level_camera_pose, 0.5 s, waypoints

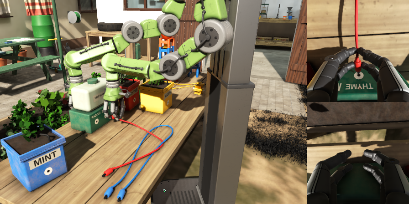R -365 500 1101, 5 100 -2, 45 0 89, 26, tips 18 -21 147, 18 21 146, -18 21 146, -18 -21 146. L -181 491 1007, 0 100 0, -50 0 -86, 0, tips 19 6 148, 18 -10 148, -18 -13 145, -18 14 145. Base. Camera 542, 0 38 92, 100 1 0
R409625525505600498545500589026t500500500i500500500m500500500r500500500 L455623502500600500450500414000t500500500i500500500m500500500r500500500 B500500500

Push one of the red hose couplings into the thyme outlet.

R410625524505600498545500589026 L452623503500600500450500413000t500470481i500540472m500534479r500465479 B501500500
